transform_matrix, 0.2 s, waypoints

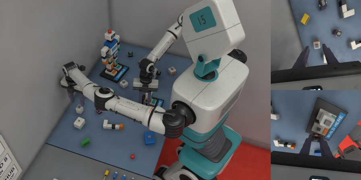R 356 36 75, -12 17 -98, -81 -59 0, 30. L 643 266 83, 0 0 -100, -94 -33 0, 52. Base. Camera -293 857 1389, 43 -50 -75, -75 -66 1
right matrix: 0.575 -0.809 -0.123 0.356 -0.790 -0.588 0.172 0.036 -0.211 -0.002 -0.977 0.075; gripper: 0.030
left matrix: 0.334 -0.943 0.004 0.643 -0.943 -0.334 -0.004 0.266 0.005 -0.002 -1.000 0.083; gripper: 0.052
base: 0.000 0.000 0.000

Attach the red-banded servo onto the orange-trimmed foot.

right matrix: 0.452 -0.886 -0.103 0.361 -0.867 -0.463 0.184 0.021 -0.211 0.006 -0.978 0.073; gripper: 0.000
left matrix: 0.334 -0.943 0.003 0.643 -0.943 -0.334 -0.004 0.266 0.005 -0.002 -1.000 0.083
